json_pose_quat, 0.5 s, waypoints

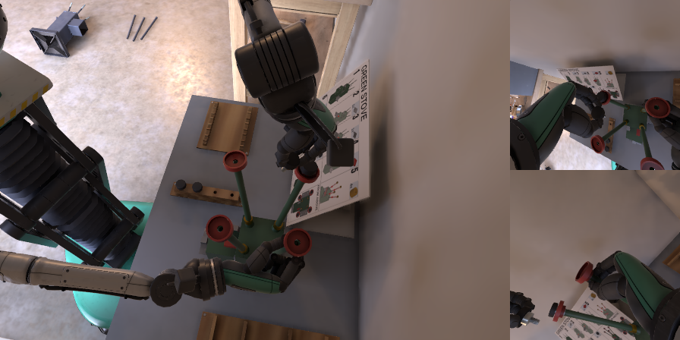R 606 159 345, 13 99 5, 97 -12 -20, 0, tips 16 45 123, 24 52 125, 5 46 121, -10 43 56, -22 42 51. L 541 230 450, -19 -21 -96, -40 -87 27, 19, tips 14 -30 124, 26 -64 125, 6 -65 125, -10 -43 56, -22 -42 51. Base. Camera 633 -29 883, -26 42 -87, 84 55 2
{"right": {"position": [0.606, 0.159, 0.345], "rotation": [0.530, -0.561, -0.401, -0.494], "gripper": 0.000, "thumb": [0.016, 0.045, 0.123], "index": [0.024, 0.052, 0.125], "middle": [0.005, 0.046, 0.121], "ring": [-0.010, 0.043, 0.056], "little": [-0.022, 0.042, 0.051]}, "left": {"position": [0.541, 0.230, 0.450], "rotation": [0.125, 0.966, -0.217, -0.068], "gripper": 0.019, "thumb": [0.014, -0.030, 0.124], "index": [0.026, -0.064, 0.125], "middle": [0.006, -0.065, 0.125], "ring": [-0.010, -0.043, 0.056], "little": [-0.022, -0.042, 0.051]}, "base": [0.000, 0.000, 0.000]}

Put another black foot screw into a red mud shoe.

{"right": {"position": [0.607, 0.151, 0.344], "rotation": [0.528, -0.562, -0.400, -0.496], "thumb": [0.020, 0.079, 0.102], "index": [0.017, 0.030, 0.114], "middle": [0.005, 0.035, 0.113]}, "left": {"position": [0.619, 0.143, 0.439], "rotation": [0.003, 0.957, -0.272, -0.103], "gripper": 0.005, "thumb": [0.019, -0.061, 0.111], "index": [0.021, -0.048, 0.119], "middle": [0.006, -0.049, 0.118], "ring": [-0.010, -0.042, 0.056]}}
